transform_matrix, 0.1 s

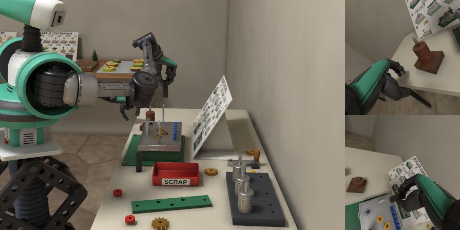R 596 78 284, 4 3 -100, 99 17 4, 16, tips 16 31 124, 24 62 125, 6 62 125, -10 43 56, -22 41 51. L 563 358 51, 29 -1 -96, -96 0 -29, 43, tips 15 -17 125, 24 -76 125, 7 -76 125, -10 -40 66, -21 -39 60. Base. Camera -229 -1325 692, 50 81 -33, 85 -52 0
right matrix: -0.167 0.985 0.037 0.596 0.986 0.166 0.027 0.078 0.021 0.041 -0.999 0.284; gripper: 0.016; thumb: 0.016 0.031 0.124; index: 0.024 0.062 0.125; middle: 0.006 0.062 0.125; ring: -0.010 0.043 0.056; little: -0.022 0.041 0.051
left matrix: -0.008 -0.956 0.294 0.563 -1.000 0.004 -0.015 0.358 0.013 -0.294 -0.956 0.051; gripper: 0.043; thumb: 0.015 -0.017 0.125; index: 0.024 -0.076 0.125; middle: 0.007 -0.076 0.125; ring: -0.010 -0.040 0.066; little: -0.021 -0.039 0.060
base: 0.000 0.000 0.000

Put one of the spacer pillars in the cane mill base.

right matrix: -0.166 0.985 0.045 0.593 0.986 0.165 0.029 0.095 0.021 0.049 -0.999 0.264; gripper: 0.001; thumb: 0.017 0.044 0.121; index: 0.023 0.056 0.123; middle: 0.006 0.056 0.122; ring: -0.010 0.043 0.055; little: -0.021 0.041 0.051
left matrix: -0.008 -0.956 0.294 0.562 -1.000 0.004 -0.015 0.358 0.013 -0.294 -0.956 0.051; gripper: 0.044; ring: -0.010 -0.040 0.067
